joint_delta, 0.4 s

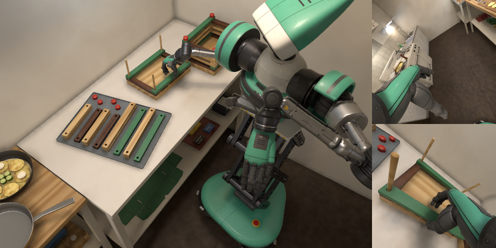R joints -46 1 63 128 19 -71 40, 57 -595 82, 0 0 -100, 13 -99 0, 40, tips 15 19 125, 24 74 126, 6 75 125, -9 39 63, -21 38 59. L joints 107 53 -71 121 75 -115 87, 409 199 451, 0 1 -100, -87 -50 0, 96, tips 15 12 123, 21 -106 124, 4 -106 125, -13 -107 122, -28 -104 102. Torso joints 388. Base. Camera 851 445 1244, -41 -48 -77, -74 67 -3

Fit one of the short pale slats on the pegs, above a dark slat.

R574672484445506389528499t500500500i500500500m500500500r500500502l500501501 L501500501499501500499500 B500500500
